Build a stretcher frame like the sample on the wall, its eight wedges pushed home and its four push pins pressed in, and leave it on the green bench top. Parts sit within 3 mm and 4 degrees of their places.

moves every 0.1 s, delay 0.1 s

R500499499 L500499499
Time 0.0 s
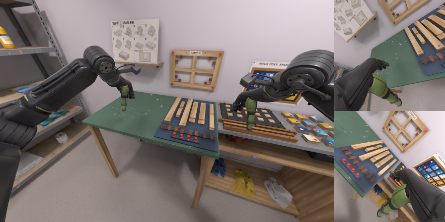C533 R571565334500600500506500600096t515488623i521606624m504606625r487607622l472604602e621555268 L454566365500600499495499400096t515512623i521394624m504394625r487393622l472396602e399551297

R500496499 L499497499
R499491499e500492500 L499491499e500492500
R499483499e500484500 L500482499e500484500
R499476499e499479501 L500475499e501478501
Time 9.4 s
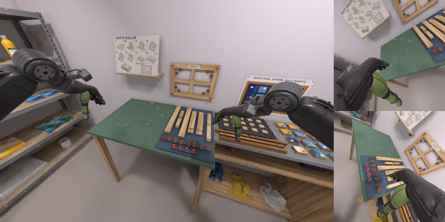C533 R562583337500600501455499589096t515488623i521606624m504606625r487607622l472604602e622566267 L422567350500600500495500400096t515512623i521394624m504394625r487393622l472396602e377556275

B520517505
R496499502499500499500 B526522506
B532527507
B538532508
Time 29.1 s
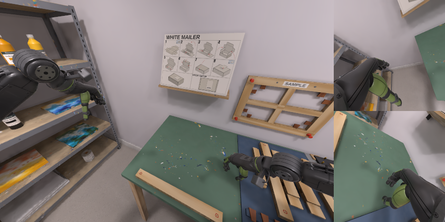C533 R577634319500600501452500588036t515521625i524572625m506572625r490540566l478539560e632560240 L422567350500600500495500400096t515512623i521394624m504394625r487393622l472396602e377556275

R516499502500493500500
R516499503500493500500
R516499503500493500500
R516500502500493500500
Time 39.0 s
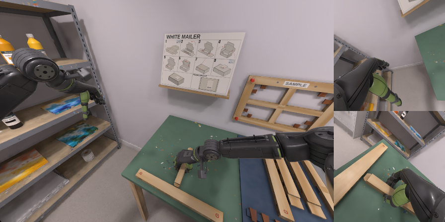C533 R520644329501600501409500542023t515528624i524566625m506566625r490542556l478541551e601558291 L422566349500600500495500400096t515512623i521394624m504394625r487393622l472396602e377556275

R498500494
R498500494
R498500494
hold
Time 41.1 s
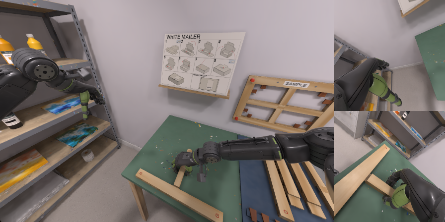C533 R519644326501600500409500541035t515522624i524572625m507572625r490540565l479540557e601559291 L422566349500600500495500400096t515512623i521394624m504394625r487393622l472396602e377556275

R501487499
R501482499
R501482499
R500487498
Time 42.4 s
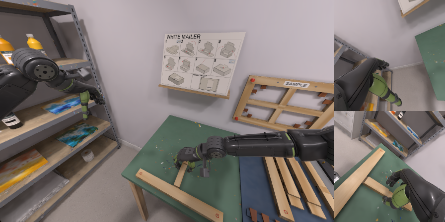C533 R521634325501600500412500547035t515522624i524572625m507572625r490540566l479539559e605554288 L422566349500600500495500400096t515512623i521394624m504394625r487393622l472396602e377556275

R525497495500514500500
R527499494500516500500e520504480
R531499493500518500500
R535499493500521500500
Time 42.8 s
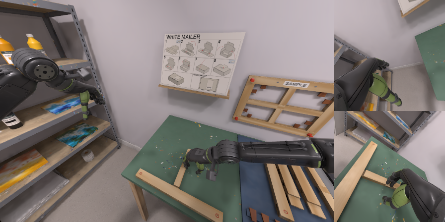C533 R532634323500600500424500565035t515522624i524572625m507572625r490540566l479539559e613555280 L422566349500600500495500400096t515512623i521394624m504394625r487393622l472396602e377556275

R539499492500523499500
R541499491500525499500
R545499491500527500500
R547500490500528500500
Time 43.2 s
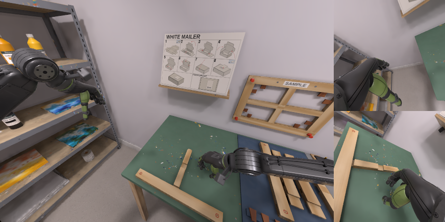C533 R549633320500600500453500588035t515522624i524572625m507572625r490540566l479539559e623559266 L422566350500600500495500400096t515512623i521394624m504394625r487393622l472396602e377556275

R548499490500529500500
R549499490500530500500e512501466
R550499490500530499500
R550499490500530499500
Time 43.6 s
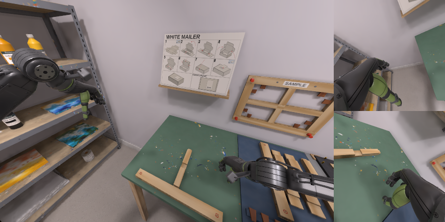C533 R571634316500600500495500600035t515522624i524572625m507572625r490540566l479539559e630562249 L422566350500600500495500400096t515512623i521394624m504394625r487393622l472396602e377556275

R549500489500530500500
R549499490500530500500
R550499490500530499500
R549499490500530499500
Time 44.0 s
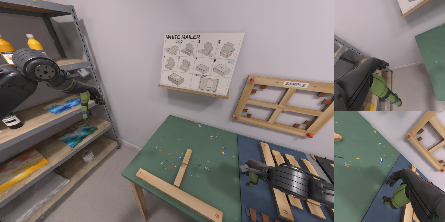C533 R592634312499600501540500592035t515522624i524572625m507572625r490540566l479539559e633563235 L422566350500600500495500400096t515512623i521394624m504394625r487393622l472396602e377556275

R549499490500530499500
R549499490500530500500
R550499490500530500500
R550499490500530499500
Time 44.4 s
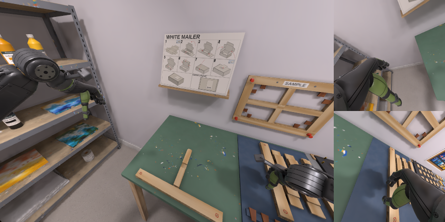C533 R614633307499600501576500565035t515522624i524572625m507572625r490540566l479539559e633563228 L422566350500600500495500400096t515512623i521394624m504394625r487393622l472396602e377556275

R549499490500530499500
R548499490500530500500
R549499490500529500500
R549498490500530499500
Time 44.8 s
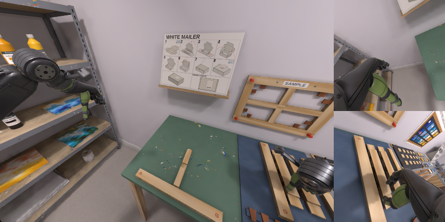C533 R636634303499600501597500524035t515522624i524572625m507572625r490540566l479539559e633563226 L422566350500600500495500400096t515512623i521394624m504394625r487393622l472396602e377556275

R549499490500530499500
R548499490500529499500
R546499490500528499500
R543499491500526499500
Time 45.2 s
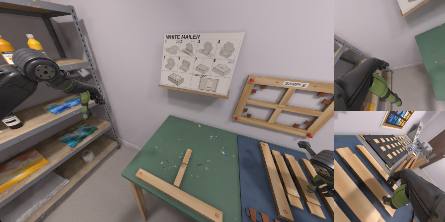C533 R657634298500600501598500480035t515522624i524572625m507572625r490540566l479539559e633562229 L422566350500600500495500400096t515512623i521394624m504394625r487393622l472396602e377556275

R532501493500520499500
R519504496500512499500e499498513
R508503498500506500500
hold
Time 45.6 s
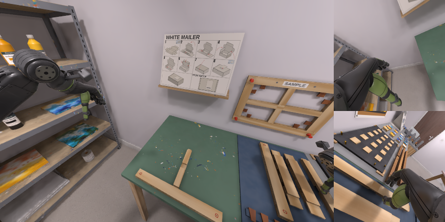C533 R670636296501600501589500455035t515522624i524572625m507572625r490540566l479539559e632563235 L422567350500600500495500400096t515512623i521394624m504394625r487393622l472396602e377556275

hold
hold
R500498499
hold
hold
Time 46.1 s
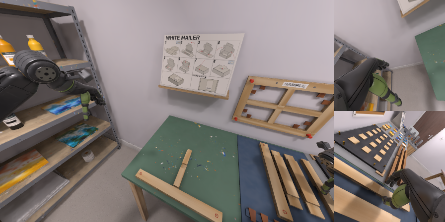C533 R670636296500600501589500454035t515522624i524572625m507572625r490540566l479539559e632563236 L422567350500600500495500400096t515512623i521394624m504394625r487393622l472396602e377556275

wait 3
R498498499
R497498499
hold
hold
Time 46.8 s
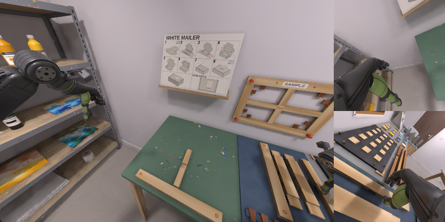C533 R669636296501600501589500454035t515522624i524572625m507572625r490540566l479539559e632563236 L422567350500600500495500400096t515512623i521394624m504394625r487393622l472396602e377556275

hold
R499506499500499500500
R498514500
R498516500
R499513499
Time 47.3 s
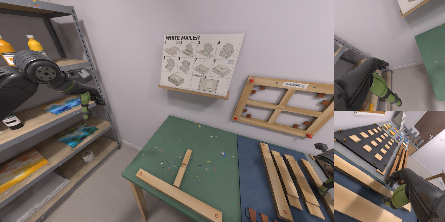C533 R669639296500600501589500455035t515522624i524572625m507572625r490540566l479539559e632564237 L422567350500600500495500400096t515512623i521394624m504394625r487393622l472396602e377556275

R500507499
hold
hold
R499498499
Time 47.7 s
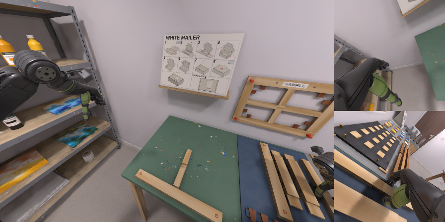C533 R669643296500600501589500455035t515522624i524572625m507572625r490540566l479539559e632564238 L422567350500600500495500400096t515512623i521394624m504394625r487393622l472396602e377556275

Rt500505500i500497500m500495500
R499498499499500500500
Ri500497500
Rt500504500i500497500m500495500
Ri500497500m500495500
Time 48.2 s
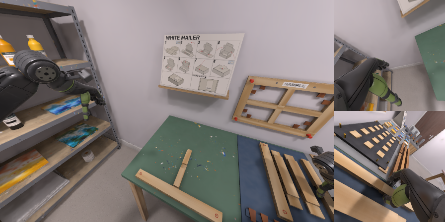C533 R669643296500600500589500455028t515526624i524569625m507568625r490540566l479539559e632564238 L422567350500600500495500400096t515512623i521394624m504394625r487393622l472396602e377556275

Rt500499500i500497501m499500500
Ri500497501m500501500
Ri500496500
Rt500506499i499498499m500497499
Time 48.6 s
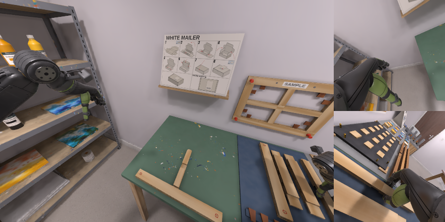C533 R669643296500600500589500455027t515525625i524567626m506567626r490540566l479539559e632564238 L422567350500600500495500400096t515512623i521394624m504394625r487393622l472396602e377556275

Rt501514497i499495498m500493498r500500498l500500498
Rt502522494i499492497m499490496r500500497
Rt502522493i499490497m499490496l501500497
Rm499489496r500500497
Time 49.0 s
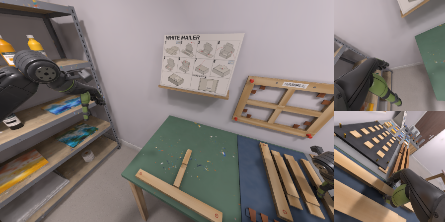C533 R669643296500600500589500455023t515528624i524566625m506566625r490540563l479539557e632564238 L422567350500600500495500400096t515512623i521394624m504394625r487393622l472396602e377556275

Rr500500497l501501498
Ri498490497l501501498
Rr500500497l500500498
R499497499l500500498
R499488499
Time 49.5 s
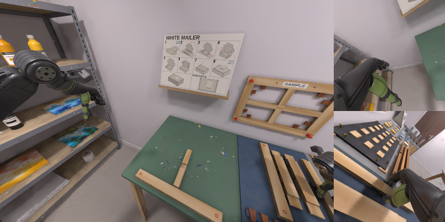C533 R669643296500600500589500455022t515528624i523566625m506565625r490540560l479540554e632564238 L422567350500600500495500400096t515512623i521394624m504394625r487393622l472396602e377556275

R499478499r500501498l500501498
R497471500
R492470501501498500500
R476477505500492500500r499501499l500501499
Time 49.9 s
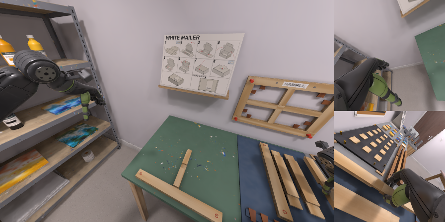C533 R668634296500600500590500455022t515528624i523566625m506565625r490541558l479541552e632563236 L422567350500600500495500400096t515512623i521394624m504394625r487393622l472396602e376556275

R461485509500487500500
R452492511500484500500
R448497511500483500500r500501499
R447499511500483500500
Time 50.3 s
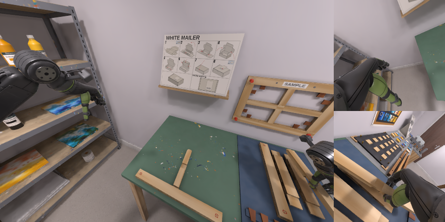C533 R651629301501600501597500474022t515528624i523566625m506565625r490541557l478542551e633562233 L422567350500600500495500400096t515512623i521394624m504394625r487393622l472396602e377556275

R446499512500483500500
R447499512500483500500
R448499511500483501500e498499518
R448499511500483501500e498498521
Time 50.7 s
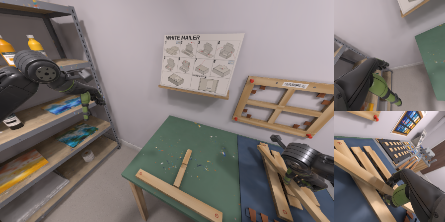C533 R628629306501600500600499500022t515528624i523566625m506565625r490542556l478542551e632563237 L422567350500600500495500400096t515512623i521394624m504394625r487393622l472396602e377556275

R447498511500483500500
R447499511500483500500
R447499512500483501500
R448499512500483501500
